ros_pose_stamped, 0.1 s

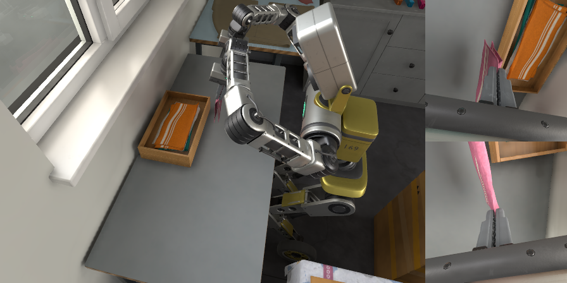R 450 -184 218, 25 3 -97, 96 14 25, 2. L 420 27 219, 25 4 -97, 96 13 25, 2. Base. Camera 222 780 931, 18 -59 -78, -96 -28 0
right_pose: {position: {x: 0.4495, y: -0.1842, z: 0.2184}, orientation: {x: 0.649, y: 0.750, z: 0.096, w: 0.085}}
right_gripper: {position: 0.0023}
left_pose: {position: {x: 0.4196, y: 0.0266, z: 0.2187}, orientation: {x: 0.652, y: 0.747, z: 0.097, w: 0.080}}
left_gripper: {position: 0.0023}
base: {forward: 0.0000, left: 0.0000, turn_left: 0.000}

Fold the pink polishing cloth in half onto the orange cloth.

right_pose: {position: {x: 0.4495, y: -0.1841, z: 0.2185}, orientation: {x: 0.648, y: 0.751, z: 0.096, w: 0.085}}
right_gripper: {position: 0.0001}
left_pose: {position: {x: 0.4196, y: 0.0268, z: 0.2187}, orientation: {x: 0.652, y: 0.748, z: 0.097, w: 0.081}}
left_gripper: {position: 0.0012}
base: {forward: 0.0000, left: -0.0001, turn_left: 0.000}
